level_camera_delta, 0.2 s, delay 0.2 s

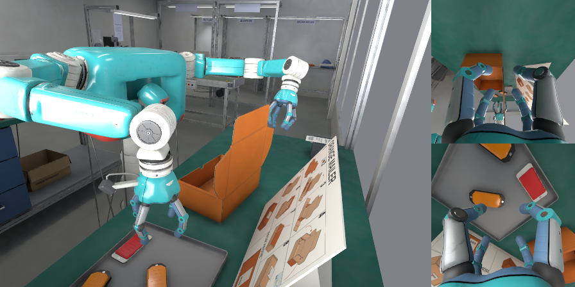R -99 355 422, 0 100 0, 40 0 91, 75, tips 0 -44 123, 44 0 123, 0 44 123, -44 0 123. L 241 268 879, -24 90 -36, 94 31 13, 50, tips 0 32 123, 32 0 123, 0 -32 123, -32 0 123. Base. Camera 475, 2 37 93, 100 -5 0

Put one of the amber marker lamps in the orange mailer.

R503500453499507500500t500500500i500500500m500500500r499500500 L500499500500500500499t500500500i499500500m500500500r500500500
